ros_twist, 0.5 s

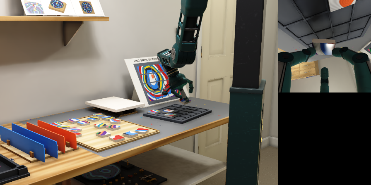R 220 -423 100, -23 -62 -75, 46 -75 47, 46, tips 0 -30 153, 23 13 153, -32 19 152. Base. Camera -217 1375 479, 35 -92 -19, -93 -36 0

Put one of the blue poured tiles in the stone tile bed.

twist: {linear: {x: -0.092, y: -0.051, z: -0.060}, angular: {x: 0.45, y: 0.12, z: 0.50}}
gripper: {position: 0.031}
thumb: {thumb_x: 0.000, thumb_y: 0.000, thumb_z: 0.000}
index: {index_x: 0.000, index_y: 0.000, index_z: 0.000}
middle: {middle_x: 0.000, middle_y: 0.000, middle_z: 0.000}
cmd_vel: {linear: {x: 0.000, y: 0.000}, angular: {z: 0.000}}
